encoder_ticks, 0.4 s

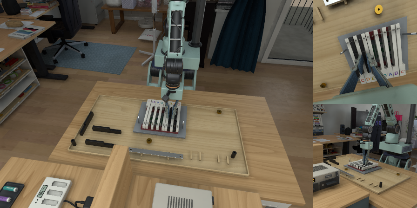R joints -3 31 1 119 -1 30 6, 451 30 71, 1 0 -100, -1 -100 0, 14. Torso joints 320. Base. Camera 1150 57 779, -73 -10 -68, -14 99 0
2014,2399,2062,3401,2036,2388,2112,14,320,0,0,2048

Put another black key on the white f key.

2014,2392,2062,3401,2036,2394,2112,25,320,0,0,2048
